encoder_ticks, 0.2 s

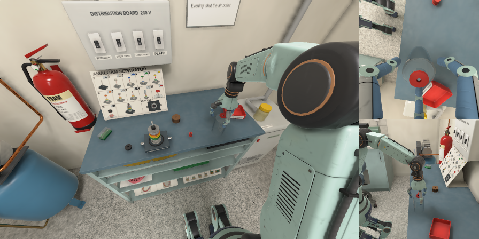R joints 15 13 93 4 63 -3, 460 -121 116, 0 1 -100, 97 -24 0, 85, tips 0 -51 147, 44 25 147, -44 25 147. Torso joints 161. Base. Head -11 46. Camera 60 194 573, 68 -14 -72, -20 -98 0
2222,2200,3108,2092,2762,2017,85,0,-51,147,44,25,147,-44,25,147,161,0,0,2048,1917,2570

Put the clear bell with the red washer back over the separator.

2222,2203,3119,2092,2744,2016,86,0,-52,146,44,25,147,-45,26,147,161,0,0,2048,1915,2570
